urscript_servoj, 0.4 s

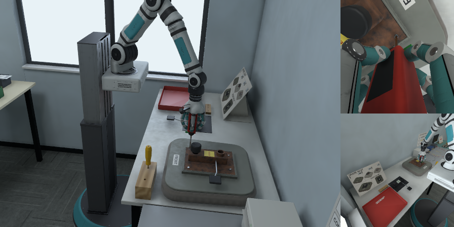R joints 30 30 119 -2 32 -117, 452 -226 222, -1 -1 -100, 2 100 -1, 39, tips 0 -29 146, 26 -8 146, 15 22 145, -15 22 146, -25 -8 146. Torso joints 826. Base. Camera 403 -1528 948, -4 89 -45, 100 8 5
servoj([0.5163, 0.5220, 2.0758, -0.0283, 0.5499, -2.0388])
rq_move(192)
set_thumb([0.000, -0.029, 0.146])
set_index([0.026, -0.008, 0.146])
set_middle([0.015, 0.022, 0.145])
set_ring([-0.015, 0.022, 0.146])
set_little([-0.025, -0.008, 0.146])
set_torso([0.826])
set_base([0.000, 0.000, 0.0000])

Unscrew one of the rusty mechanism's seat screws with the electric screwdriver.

servoj([0.5163, 0.5453, 2.0731, -0.0292, 0.5291, -2.0378])
rq_move(217)
set_thumb([0.000, 0.004, 0.126])
set_index([-0.015, 0.003, 0.115])
set_middle([-0.004, -0.011, 0.119])
set_ring([0.005, -0.012, 0.118])
set_little([0.014, 0.004, 0.116])
set_base([0.000, 0.000, -0.0001])
